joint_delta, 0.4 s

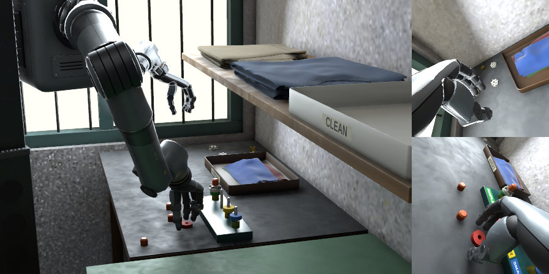R joints -28 79 -43 116 -38 -8 80, 272 -271 21, 1 0 -100, 81 59 0, 46, tips 17 15 124, 26 78 125, 6 78 124, -13 40 66. L joints 14 60 -40 124 22 -63 56, 532 211 190, 4 -1 -100, -100 8 -4, 35, tips 17 -21 124, 26 -72 125, 6 -73 124, -15 -73 121. Torso joints 722. Base. Camera -443 -1588 633, 49 83 -26, 86 -51 -1

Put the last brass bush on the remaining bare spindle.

R503497502491502507499501t500499500i500499500m500500500r500501499 L500500500500500500500499t500500500i500500500m500500500r500500500 B500500500
